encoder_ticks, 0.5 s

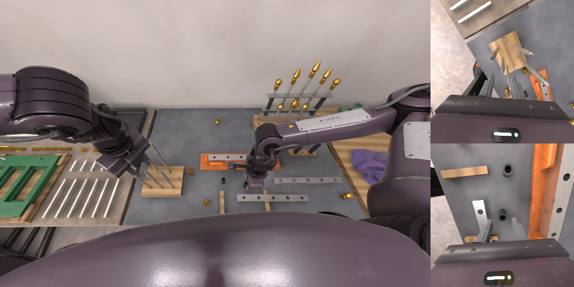R joints 91 48 -120 129 -66 -17 83, 311 -172 919, 0 1 -100, 99 -10 0, 42. L joints 141 52 -130 139 -70 21 -135, 332 201 1104, 0 0 -100, 81 -59 0, 34. Torso joints 821. Base. Camera 125 -8 1520, 55 -6 -83, -11 -99 0
3087,2591,682,3512,1301,1854,2991,42,3653,2635,573,3634,1252,2291,509,34,821,0,0,2048

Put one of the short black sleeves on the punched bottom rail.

3048,2554,649,3457,1353,1823,2965,2,3653,2635,573,3634,1252,2291,510,34,821,0,0,2048
